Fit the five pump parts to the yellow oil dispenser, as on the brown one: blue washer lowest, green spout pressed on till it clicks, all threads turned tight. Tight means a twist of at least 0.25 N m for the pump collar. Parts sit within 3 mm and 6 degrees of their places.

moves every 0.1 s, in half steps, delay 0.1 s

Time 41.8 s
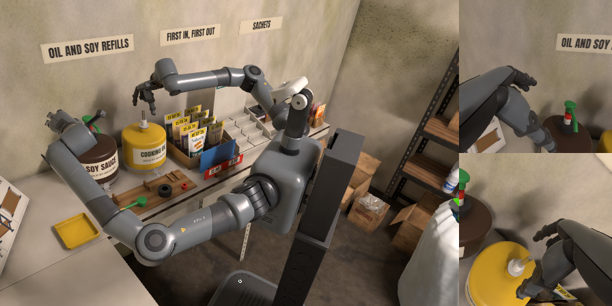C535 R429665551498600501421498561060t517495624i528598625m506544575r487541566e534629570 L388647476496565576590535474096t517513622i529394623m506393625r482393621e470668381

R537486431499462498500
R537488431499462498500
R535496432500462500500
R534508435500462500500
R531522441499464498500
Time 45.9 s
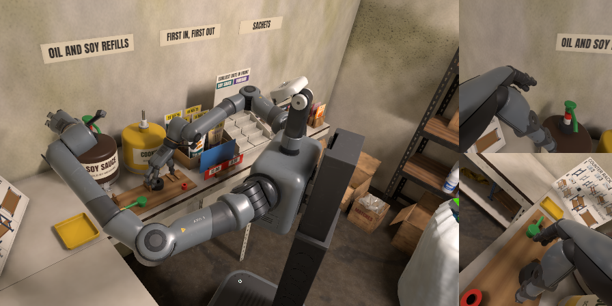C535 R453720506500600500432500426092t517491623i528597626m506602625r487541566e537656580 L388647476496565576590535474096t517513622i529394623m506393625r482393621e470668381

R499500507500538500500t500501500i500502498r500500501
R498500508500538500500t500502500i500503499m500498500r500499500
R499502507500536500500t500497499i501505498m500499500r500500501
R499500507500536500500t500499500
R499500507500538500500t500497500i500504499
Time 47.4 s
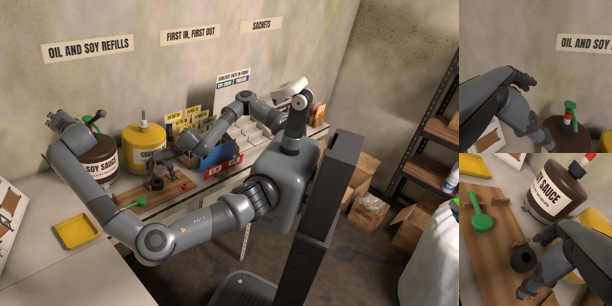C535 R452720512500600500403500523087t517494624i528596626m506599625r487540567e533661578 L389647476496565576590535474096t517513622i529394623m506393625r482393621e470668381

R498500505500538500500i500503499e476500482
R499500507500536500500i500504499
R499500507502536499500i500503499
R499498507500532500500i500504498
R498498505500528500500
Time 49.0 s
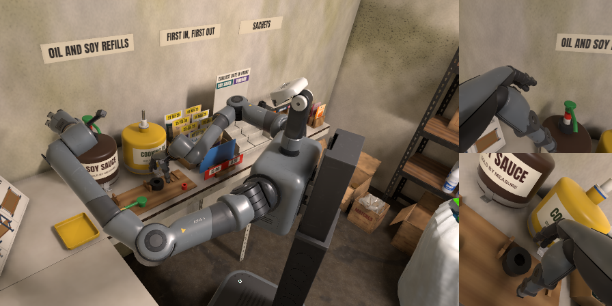C535 R450722514500600500428500569082t517497624i528597625m506595625r487540567e524664569 L389647476496565576590535474096t517513622i529394623m506393625r482393621e469669381

R490528490t500503500i500495500m500495500e490508487
R494526494t500504500i499495500m500495500
R498524497t500505500i499495500m500495500
R500524500i500495500m500495500
R500514500t500504500i500495500m500495500
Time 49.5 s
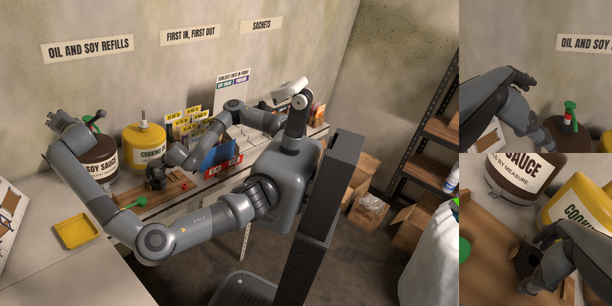C535 R447729511501600500428500569071t517502624i528591625m506588625r487540567e521668565 L389647476496565576590535474096t517513622i529394623m506393625r482393621e470668381

R500504500t500504500i500495500m500495500
R500500500t500504500i500495500m500495500
Rt500504500i500495500m500495500
Rt500504500i500495500m500495500
Rt500504500i500495500m500495500
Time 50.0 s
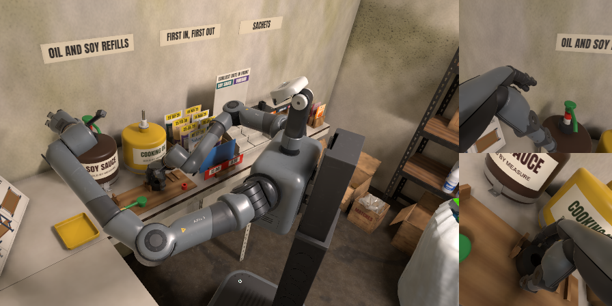C535 R447731511500600500428500569057t517508624i527583625m506580625r487540567e521669565 L389647476496565576590535474096t517513622i529394623m506393625r482393621e470668381

Rt500499500i500495500m500501500
Ri500495500m500501500
Rt500502500i500499500m500498500
Rt500513500i500497500m500493499r500500498
Rt501522498i499493499m500490498r500500497
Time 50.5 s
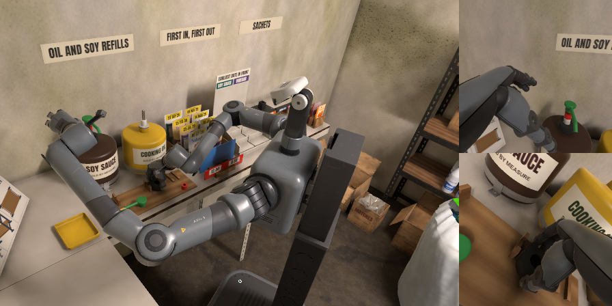C535 R447731511500600500428500569054t517508624i526578625m506579625r487540567e521669565 L389647476496565576590535474096t517513622i529394623m506393625r482393621e470668381

Rt501525497i499490499m500489497r500500497
R500498500t502523497r500500497
R500474500t502523496i499488498m500487496r500500497
R500444500r500500497
R498424505500490500500m500487497r500500497e508462514
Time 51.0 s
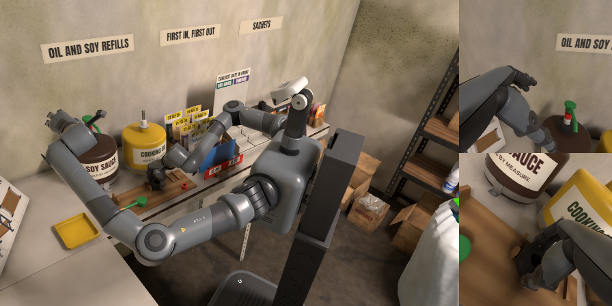C535 R447729511500600500428500569050t517511624i526578625m506578625r487541562e521668565 L388647476496565576590535474096t517513622i529394623m506393625r482393621e470668381

R497416511500476500500e519452526
R494412515500466500500r500501497e528452533
R494412517500462500500e530458529
R494410517500462500500e531458526
R494412515500464500500t502524497r500501499e533458525
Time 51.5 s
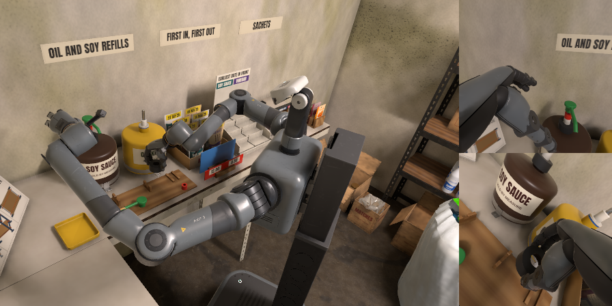C535 R446707514500600500414500551050t517511624i526577625m506577625r487541558e527656572 L389647476496565576590535474096t517513622i529394623m506393625r482393621e470668381

R493410516500464500500
R493412516500462500500
R492416518500462500500
R491416521500462500500
R489424522500462500500
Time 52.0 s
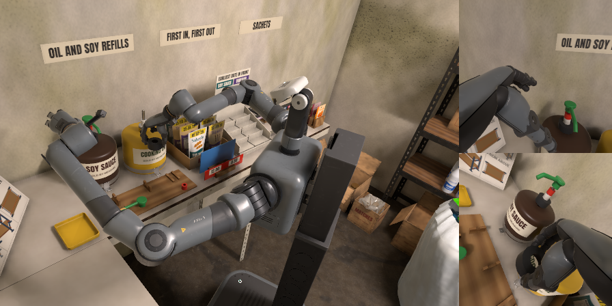C535 R444683519500600500402500517050t517511624i526577625m506577625r486542557e534647577 L389647476496565576590535474096t517513622i529394623m506393625r482393621e470668381

R489432525500464500500
R486440528500464500500
R484446532500462500500
R480456539500462500500
R478464542500464500500
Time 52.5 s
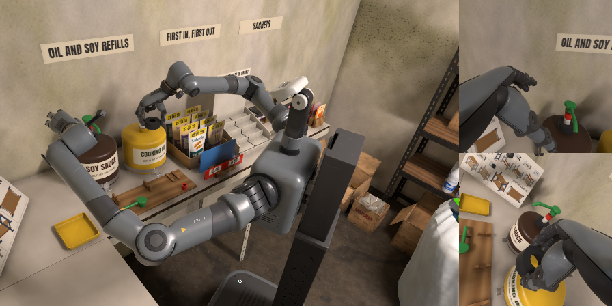C535 R440665526500600500402500482050t517511624i526577625m506577625r486542557e537643578 L389647476496565576590535474096t517513622i529394623m506393625r482393621e470668381

R476472548500464500500
R472478552502462499500
R470488561503462501500
R466498563501464502500
R468508562500466500500
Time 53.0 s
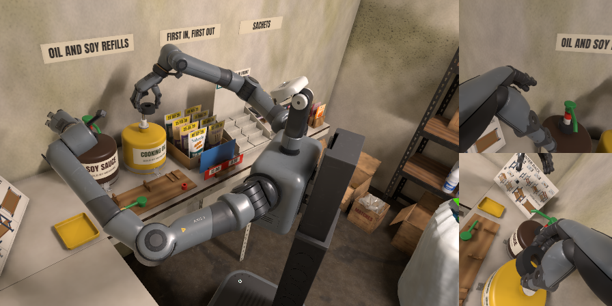C535 R433658540500600500414500449050t517511624i526577625m506577625r486542557e532643574 L389647476496565576590535474096t517513622i529394623m506393625r482393621e470668381

R470512556503470501500
R478512542503478501500
R485508527501486502500
R494504515
hold
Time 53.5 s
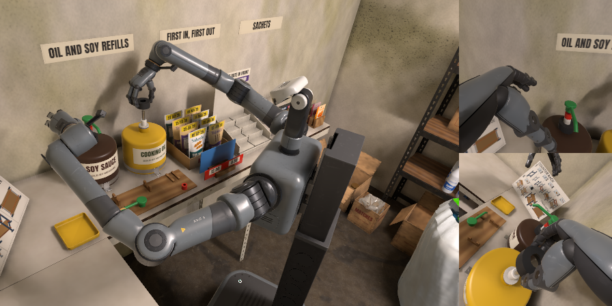C535 R426660552500600500429500429050t517511624i526577625m506577625r486542557e523643565 L388647476496565576590535475096t517513622i529394623m506393625r482393621e470668381

R501498502502500499500
hold
hold
R499512498498500501500
R502526499e513512515
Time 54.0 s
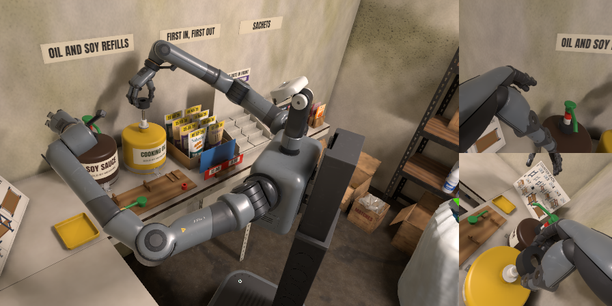C535 R425660553500600501430501429050t517511624i526577625m506577625r486542557e523643565 L388647476496565576590535474096t517513622i529394623m506393625r482393621e470668381

R503542501
R501554502
R500562500
R500560500
R500552500
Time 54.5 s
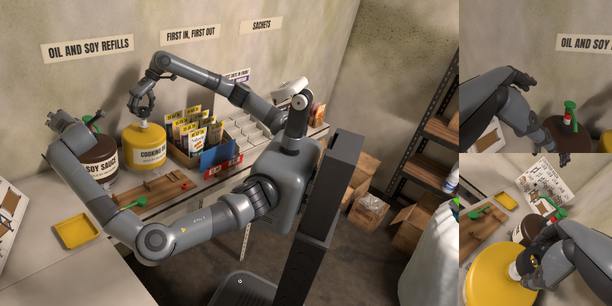C535 R426672553500600500430500429050t517511624i526577625m506577625r486542557e525649569 L389647476496565576590535474096t517513622i529394623m506393625r482393621e470668381

R501542502
R500532500
R502524499
R502522499
R500520500
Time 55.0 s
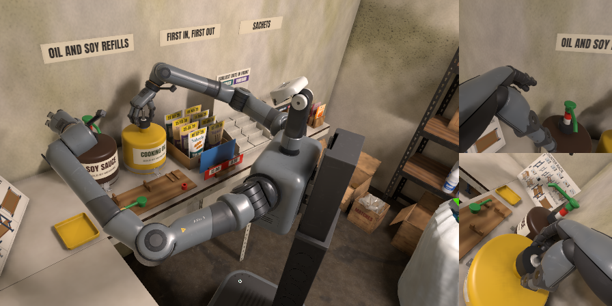C535 R426683553500600500430500429050t517511624i526577625m506577625r486542557e527655572 L389647476496565576590535474096t517513622i529394623m506393625r482393621e470668381

R500516500
R500512500
R500508500500500500500e504496502
hold
hold
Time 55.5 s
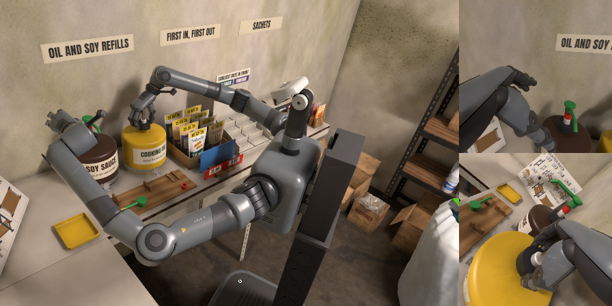C535 R426686553499600500430499429050t517511624i526577624m506577625r486542557e527656572 L389647476496565576590535474096t517513622i529394623m506393625r482393621e470668381

R500508500
R500508500500506500500
R500508500500542500500
R501506502499580498500
R503506501497598499500
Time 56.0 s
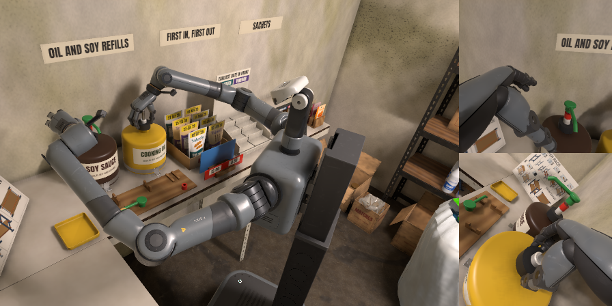C535 R425686553499600501421500439050t517510624i526577624m506577625r486542557e530656575 L389647476496565576590535474096t517513622i529394623m506393625r482393621e470668381

R503506501498602501500
R503504501500604500500
R504504500499606498500
R504504500500608500500e468482472
R503504498500608500500
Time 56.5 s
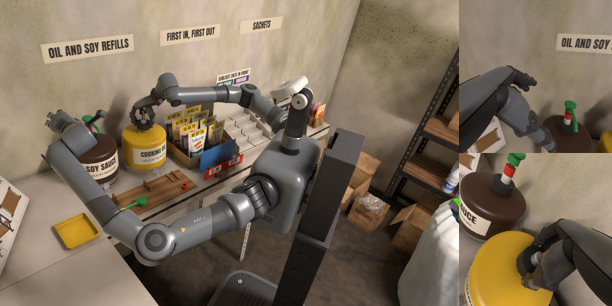C535 R426686553500600500404500529050t516512624i526578625m506578625r486542557e534653578 L388647476496565576590535474096t517513622i529394623m506393625r482393621e470668381

R503504498500608500500
R502504499500608500500
R503504498499608498500e430496413
R503504498499604498500
R502504496500570500500
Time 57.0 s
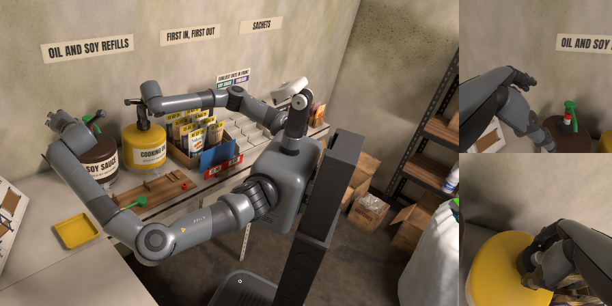C535 R426686554500600499473501596050t517512624i526579625m506578625r486542557e518650561 L389647476496565576590535474096t517513622i529394623m506393625r482393621e470668381

R504504495500530500500
hold
hold
R502504499t501519497i499489498m500488497
R502502499499498498500t500508499i500495499m500495499
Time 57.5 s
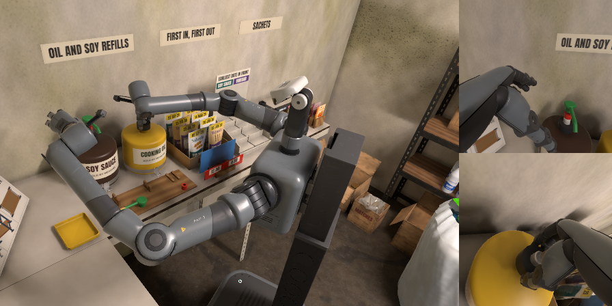C535 R426686554499600500505500600050t518512624i526579625m506578625r486542557e513650551 L389647476496565576590535474096t517513622i529394623m506393625r482393621e470668381

Rt500499500i500501500m500501500
R502502499500496500500i500501500
Rt500499500i500502500m500502500
R502502499500490500500t500498500i500502500m500502500
R500500500500456500500t500496500i500504500m500505500e529492548
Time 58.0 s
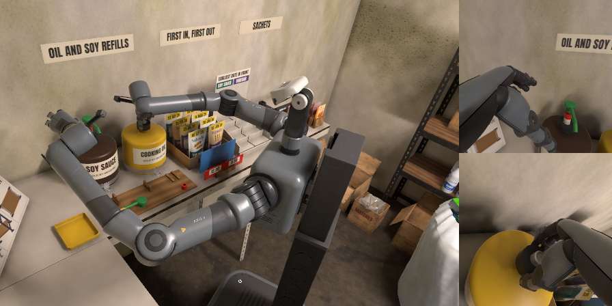C535 R426687554500600500503500600054t518510624i527581624m506580625r486542557e513650552 L389647476496565576590535474096t517513622i529394623m506393625r482393621e470668381

R500498500500416500500t499496500i500505500m500507500r500499504
R503498501500398500500t499498500m500506500r500498506
R503498501500396500500t499500500m500502500r500498507
R502498499500394500500r500499505e565508567
R500498500500394500500r500500504
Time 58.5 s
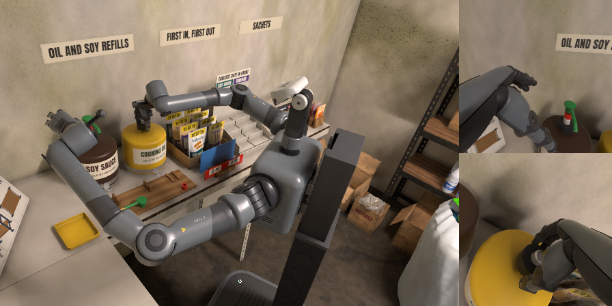C535 R426687554501600500436500577064t518506624i527586624m506588625r487540563e526651570 L389647476496565576590535474096t517513622i529394623m506393625r482393621e470668381

R500498500498396501500
R501498502498396501500e530508524
R499496503498398501500
R498496501498400501500
R498498501500400500500
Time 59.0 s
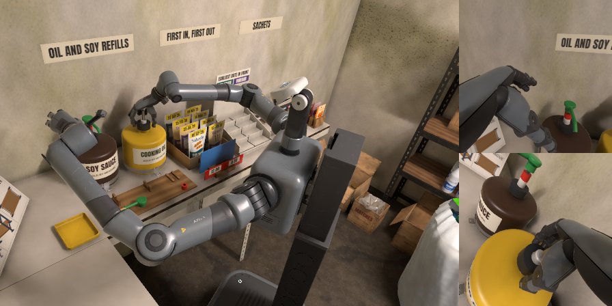C535 R426687554501600500401501489063t517507624i527587624m506587625r487540567e536653579 L389647476496565576590535474096t517513622i529394623m506393625r482393621e470669381

R500498500500402500500
R502500499498432501500
hold
R500498500
hold
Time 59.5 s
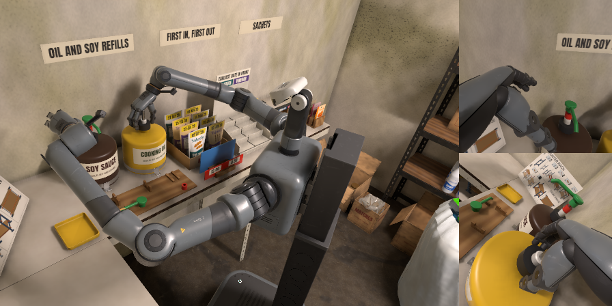C535 R426687553500600499430500429063t517507624i527587624m506587625r487540567e528656573 L388647476496565576590535474096t517513622i529394623m506393625r482393621e470668381

Rt499501500i500497501m500498500
Rt499504500i499494501m500495500
Ri499495500m500495500
R501500502502502499500t500504500i500496500m500495500
Rt500504500i500495500m500495500
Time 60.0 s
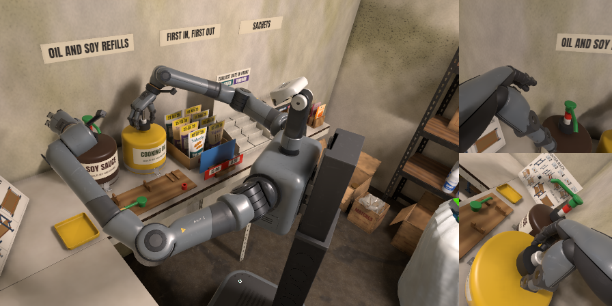C535 R426686553500600500429500429056t516509624i527582625m506583625r487540567e528656573 L388647476496565576590535474096t517513622i529394623m506393625r482393621e470668381

R500500500500502500500t500504500i500500499m500499500
R501500502500506500500t500501500i500499500m500499500
R501500502500536500500t501510499i500496499m500495498r500500498
R501500502500574500500t502518498i499490499m500490498r500500497e544488537
R503500501501594502500t502522497i499488499m500489498
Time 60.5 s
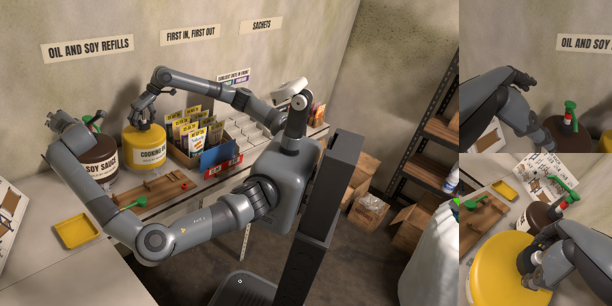C535 R426686554501600500421501439052t516512624i527581625m506581625r487540566e530656575 L388647476496565576590535474096t517513622i529394623m506393625r482393621e470668381

R502500499499600503500i499488499m500489498r500500497
R500500500498602501500t502522496i499486498m500487497r500500497
R500500500500604500500r500500497
R500500500500606500500r500500497e468482472
R500500500500606500500
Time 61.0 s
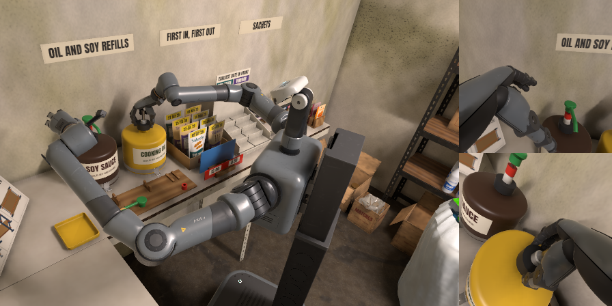C535 R426687553501600500404501527050t517514624i527580625m506580625r487540561e534651578 L388647476496565576590535474096t517513622i529394623m506393625r482393621e470668381

R501500502500606500500r500501497
R501500502500604500500e437490432
R501500502500604500500
R501500502500604500500t501522496r500501499
R503500501500578500500
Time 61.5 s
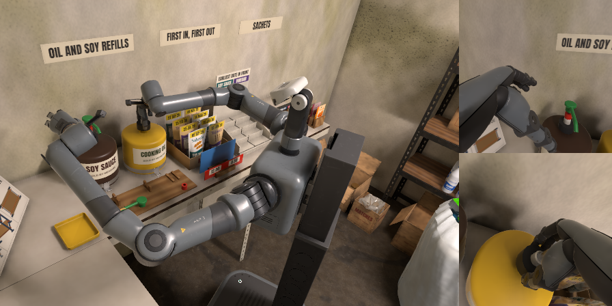C535 R426687554500600499470501595050t517513624i527579624m506579624r487541558e519648562 L388647476496565576590535474096t517513622i529394623m506393625r482393621e470668381

R502498499502536499500
hold
R504498500
hold
Rt501522497i499489499m500490498r500501499
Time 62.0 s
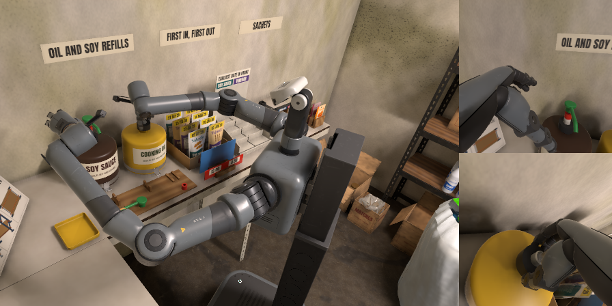C535 R426687554500600500505500600050t517513623i526579624m506579624r487542557e513649551 L388647476496565576590535474096t517513622i529394623m506393625r482393621e470668381

Rt500511499i500495500m500495499
R503498501500498500500t500499500i500499500m500499500r500499500
R503498501500496500500i500501500m500501500r500499501
Rt500499500i500501500m500502500
R500500500500470500500t500499500i500502500m500502500
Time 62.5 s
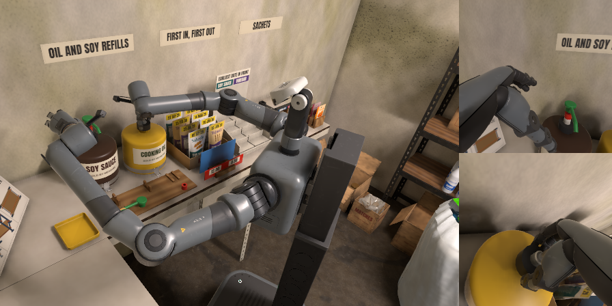C535 R426687554500600500504500600053t517511623i527581625m506580625r487542557e513649551 L388647476496565576590535474096t517513622i529394623m506393625r482393621e470668381

R500500500500428500500t500497500i500503500m500503500e547492575
R503500501498402501500t500496500i500505500m500505500r500499504
R503500501498394501500r500499505
R502500499500394500500r500499505e565504571
R501498497500394500500r500499505
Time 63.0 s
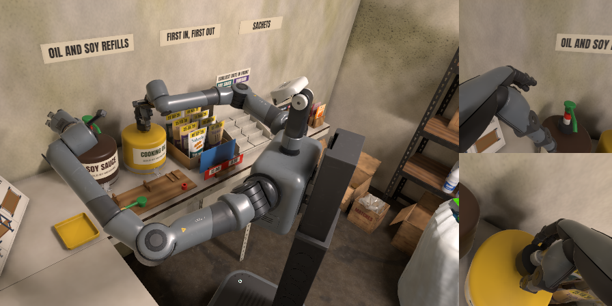C535 R426687554501600500435501576062t517507624i527586625m506586625r487541561e525649568 L389647476496565576590535474096t517513622i529394623m506393625r482393621e470668381

R501498497500394500500r500499504
R501498502498394501500r500500503
R501498502498394501500t500501500e524510518
R499498503498398501500r500500501
R498498501498400501500
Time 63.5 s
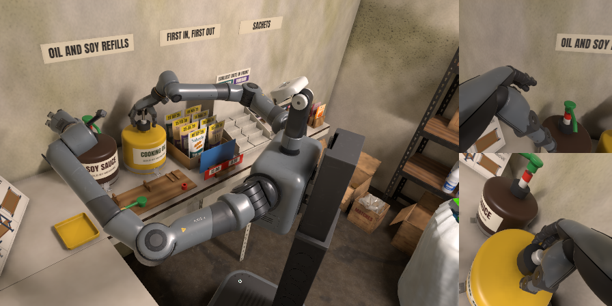C535 R426687554501600501401501487063t517507623i527586625m506587625r487540566e536652579 L389647476496565576590535474096t517513622i529394623m506393625r482393621e470668381

R499500498498398501500
R499500498499418503500
R499500498499458503500
R502498499500488500500
hold
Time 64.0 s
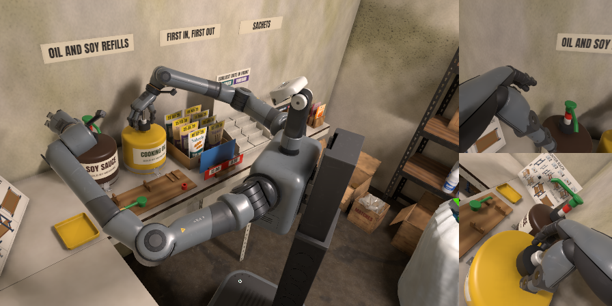C535 R426687553500600500430500429063t517507623i527586625m506587625r487540567e528655573 L388647476496565576590535475096t517513622i529394623m506393625r482393621e470668381

hold
hold
hold
R499500503
hold
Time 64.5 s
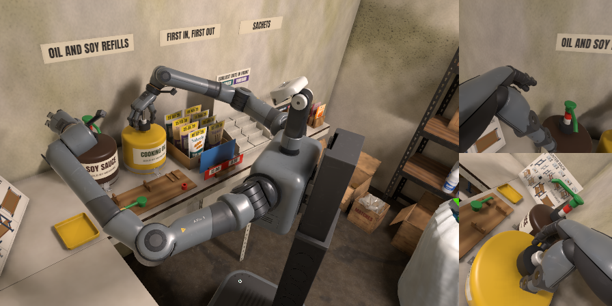C535 R426687553500600500430500429063t517507623i527586625m506587625r487540567e528655573 L388647476496565576590535474096t517513622i529394623m506393625r482393621e470668381

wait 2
Rt500505500i500495500m500495500
R500500500500502500500
Rt500505500i500495500m500495500
R501500502500502500500t500504500i500495500m500495500
R501500502500504500500t500499500i500495500m500499500
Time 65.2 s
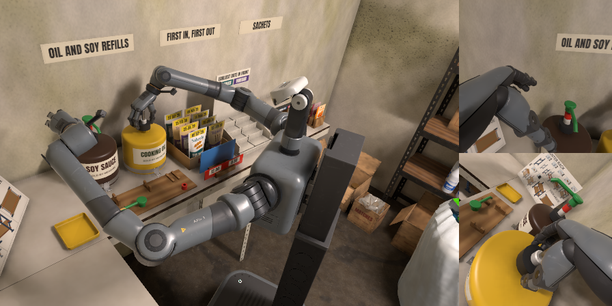C535 R426687554500600500429500429054t517511624i527582625m506582625r487540567e528655573 L389647476496565576590535474096t517513622i529394623m506393625r482393621e470668381

R501500502500510500500t500504500i500498500m500498500
R501500502502544499500t500513499i500495500m500494499r500500498
R501500502502580499500t501522497i499491499m500490498r500500497e547480535
R501500502498596501500t501523497i499490499m500490498
R501500502498600501500t502523496i499487498m500488497r500500497
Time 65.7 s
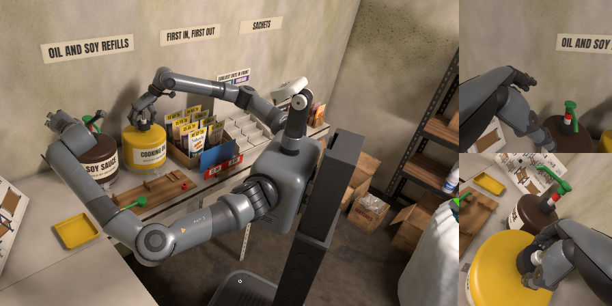C535 R426687554501600501410501456050t517514624i527581625m506581625r487540565e534653577 L389647476496565576590535474096t517513622i529394623m506393625r482393621e470668381

R498500501500602500500m500487497r500500497
R498500501500604500500r500500497
R499500503498606501500r500500497
R499500503498606501500
R499500503500604500500r500501497e440488442
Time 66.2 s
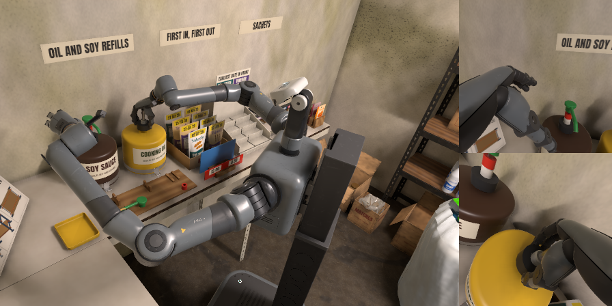C535 R426687554501600499413501549049t517514624i527580625m506580625r487540560e532649575 L389647476496565576590535474096t517513622i529394623m506393625r482393621e470668381

R499500503500604500500
R499500503501606502500
R501500502500602500500i499489499m500490498r500501499
R501500502502570499500e459498427
R501500502502528499500
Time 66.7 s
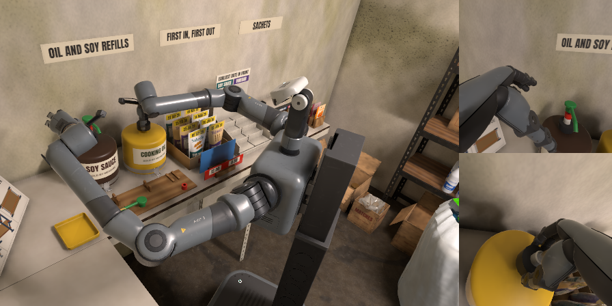C535 R426687554500600499492501600050t517513624i526579625m506579624r487541557e515648555 L389647476496565576590535475096t517513622i529394623m506393625r482393621e470668381

hold
hold
Rt502521497i499491499m500491498r500501500
R501500502500498500500t501509499i500496499m500496499
R501500502500496500500t500499500i500501500m500501500r500499500
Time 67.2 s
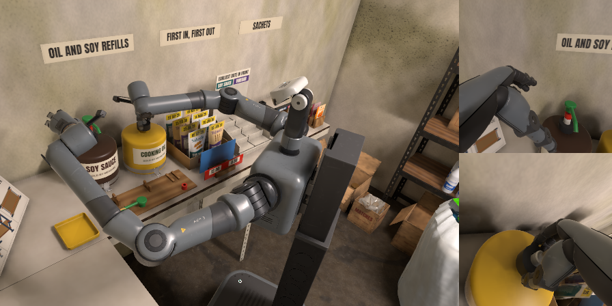C535 R426687554500600500505500600050t517513624i526579625m506579625r486542557e513648551 L388647476496565576590535474096t517513622i529394623m506393625r482393621e470668381

R501500502500488500500t500499500i500501500r500499500
R501500502500454500500t500499500i500502500m500502500
R501500502500416500500t499499500i500502500m500503500
R503500501500398500500t499497500i500505500m500505500
R504500500500394500500t499496500i500505500m500505500r500499505e571500581
